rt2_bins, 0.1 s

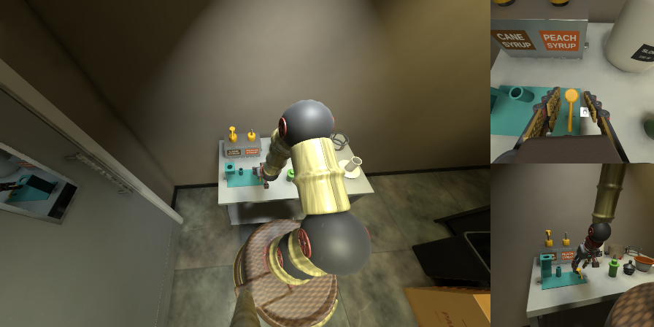R 522 -96 55, 56 -10 -82, -17 -98 0, 52. Camera 44 167 933, 52 -18 -83, -33 -94 0

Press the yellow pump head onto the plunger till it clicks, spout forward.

0 130 127 125 128 128 128 155
